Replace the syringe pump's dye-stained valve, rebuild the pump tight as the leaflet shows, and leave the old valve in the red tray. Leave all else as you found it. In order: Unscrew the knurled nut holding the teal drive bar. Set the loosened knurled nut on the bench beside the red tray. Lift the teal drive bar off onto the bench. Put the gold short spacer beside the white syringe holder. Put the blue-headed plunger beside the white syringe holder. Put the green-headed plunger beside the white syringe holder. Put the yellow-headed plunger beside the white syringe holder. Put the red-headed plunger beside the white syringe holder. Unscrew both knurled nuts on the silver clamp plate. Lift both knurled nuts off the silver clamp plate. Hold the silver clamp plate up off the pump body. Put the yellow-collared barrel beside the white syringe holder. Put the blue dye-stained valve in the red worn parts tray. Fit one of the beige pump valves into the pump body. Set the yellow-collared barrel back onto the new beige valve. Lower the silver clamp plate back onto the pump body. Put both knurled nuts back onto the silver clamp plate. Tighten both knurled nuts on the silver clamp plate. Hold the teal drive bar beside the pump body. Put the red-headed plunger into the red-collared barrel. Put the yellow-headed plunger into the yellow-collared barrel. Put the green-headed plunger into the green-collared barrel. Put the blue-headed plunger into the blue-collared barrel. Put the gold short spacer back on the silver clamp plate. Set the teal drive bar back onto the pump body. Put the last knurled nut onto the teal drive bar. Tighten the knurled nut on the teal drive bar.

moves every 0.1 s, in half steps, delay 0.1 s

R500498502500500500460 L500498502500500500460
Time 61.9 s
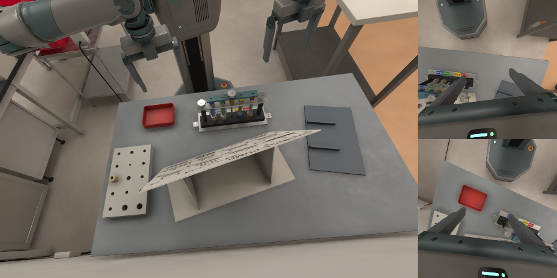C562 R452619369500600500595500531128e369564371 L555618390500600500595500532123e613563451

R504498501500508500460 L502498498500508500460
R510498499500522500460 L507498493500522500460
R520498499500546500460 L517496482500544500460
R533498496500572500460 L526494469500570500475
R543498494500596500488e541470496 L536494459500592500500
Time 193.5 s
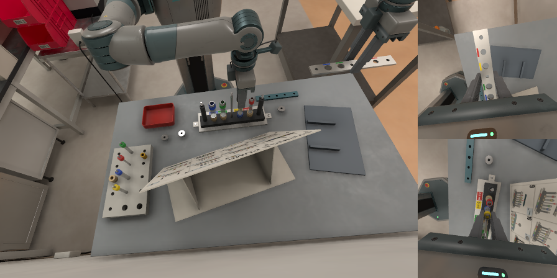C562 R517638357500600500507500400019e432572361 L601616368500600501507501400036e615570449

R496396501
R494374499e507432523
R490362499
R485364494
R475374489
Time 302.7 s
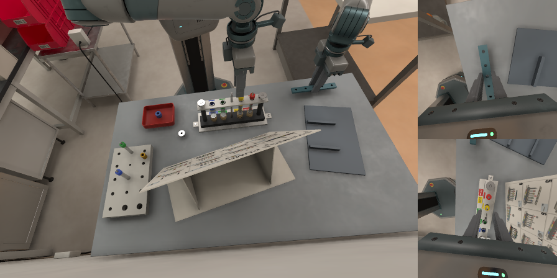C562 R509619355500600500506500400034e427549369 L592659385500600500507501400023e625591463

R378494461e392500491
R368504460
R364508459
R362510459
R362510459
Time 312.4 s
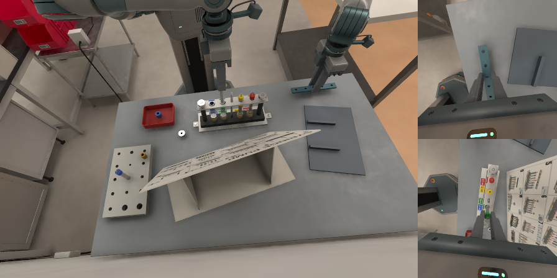C562 R501614356500600500507500400016e416546369 L592659385500600501507501400023e625591463

R498504502
R498518502
R498534502e505514493
R498550502e504520488
R496558501e504526486
R496564501e504532484
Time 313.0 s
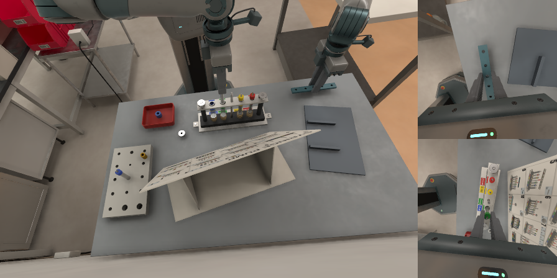C562 R501622356500600500507500400016e417548368 L592659385500600501507501400023e625591463

R496560501
R498548502
R498534502
R498520502
R498510502
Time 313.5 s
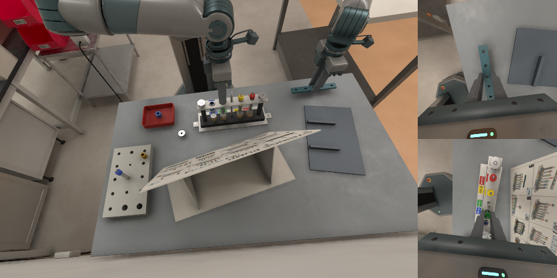C562 R501632356500600500507500400016e417553366 L592659385500600501507501400023e625591463

hold
hold
hold
R498500502500500500518
hold
hold
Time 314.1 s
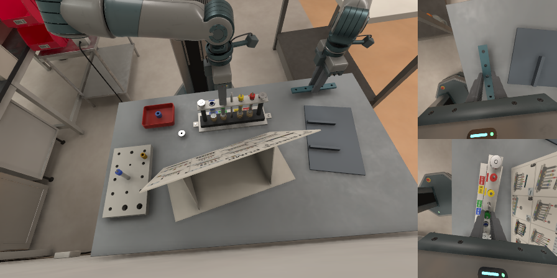C562 R501632356500600500507500400034e417553366 L592659385500600501507501400023e625591463

hold
R498488502
R498474502
R494450499
R490428497
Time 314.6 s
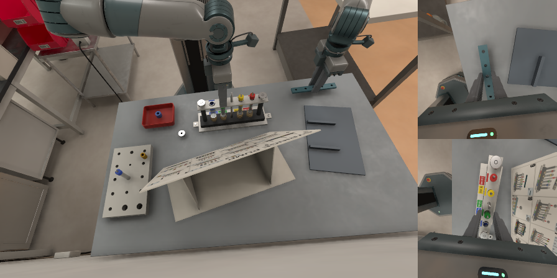C562 R501630356500600500507500400034e417552366 L592659385500600501507501400023e625591463

R476426487
R453440473
R427464456e443494502
R405486440
R393500431
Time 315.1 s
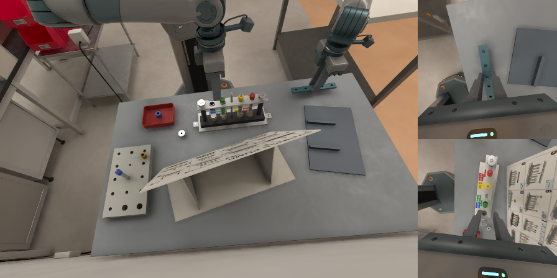C562 R493619351500600500507500400034e407549368 L592659385500600501507501400023e625591463

R387506428
R385510428
R385510428e419526501
R383510427e425526504
R383510425e429526504 Le496494497
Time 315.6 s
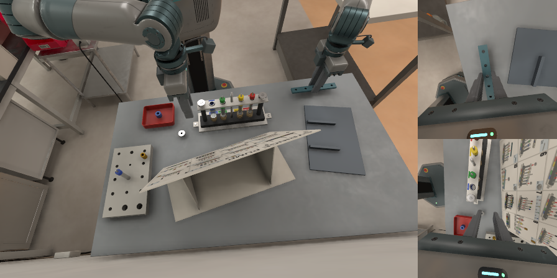C562 R470620336500600500507500400034e389554368 L592659385500600501507501400023e625591463

R385508426e435528505
R385510426e441528506
R385510428e447528507
R385510428e453528506
R385508428e457530504
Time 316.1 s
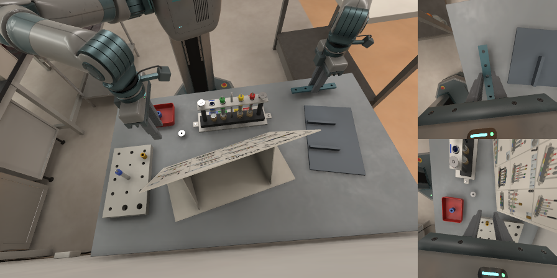C562 R447623320500600500507500400034e376559370 L592659385500600501507501400023e625590463

R385508428e465526503
R385510426e471524504
R387512428
R398520435
R418534448
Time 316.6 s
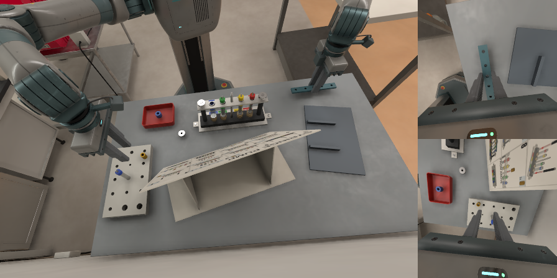C562 R421625303500600501507501400034e369564371 L592659385500600501507501400023e625590463

R442544466
R468544481
R485534492
R496520499
R500510502
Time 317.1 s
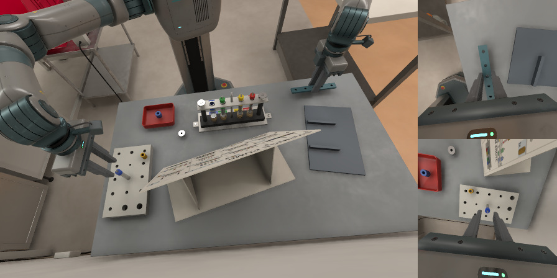C562 R414633298500600500507500400034e367569370 L592659385500600501507501400023e625590463

hold
R500500502
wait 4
R501498504
hold
hold
